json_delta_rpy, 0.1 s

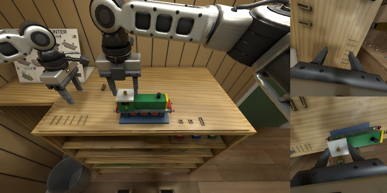R 389 67 151, 0 -1 -100, 1 -100 1, 60. L 428 276 100, 0 0 -100, -100 -1 0, 65. Base. Head 0 45. Camera 121 0 394, 71 0 -71, 0 -100 0

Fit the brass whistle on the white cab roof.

{"right": {"grip": 0.58}}
